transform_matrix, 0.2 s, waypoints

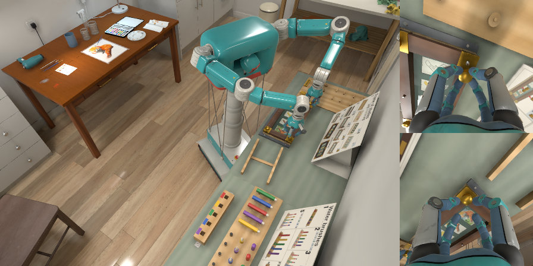R 551 11 92, 0 -1 -100, -88 -47 1, 36, tips 0 -25 123, 24 0 123, 0 25 123, -25 0 123. L 411 282 72, 0 0 -100, -4 100 0, 18, tips 0 15 123, 17 0 123, 0 -17 123, -15 0 122. Base. Camera 1181 -840 1246, -58 27 -77, 47 88 -4
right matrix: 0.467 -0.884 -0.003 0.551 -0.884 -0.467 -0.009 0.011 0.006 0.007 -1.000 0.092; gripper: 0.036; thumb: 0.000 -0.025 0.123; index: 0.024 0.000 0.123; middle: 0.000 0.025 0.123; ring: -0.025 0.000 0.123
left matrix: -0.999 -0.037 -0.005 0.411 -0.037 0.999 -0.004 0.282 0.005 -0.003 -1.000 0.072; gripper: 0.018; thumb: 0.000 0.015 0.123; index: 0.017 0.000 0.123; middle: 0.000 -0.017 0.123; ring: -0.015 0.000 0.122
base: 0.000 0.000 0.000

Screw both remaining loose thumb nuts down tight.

right matrix: 0.467 -0.885 -0.003 0.551 -0.884 -0.466 -0.009 0.011 0.006 0.007 -1.000 0.092; gripper: 0.037; index: 0.025 0.000 0.123; ring: -0.025 0.000 0.122
left matrix: -0.997 -0.072 -0.006 0.410 -0.072 0.997 -0.004 0.285 0.006 -0.003 -1.000 0.071; gripper: 0.004; thumb: 0.000 0.003 0.117; index: 0.000 0.000 0.114; middle: 0.001 0.000 0.114; ring: 0.000 0.000 0.115
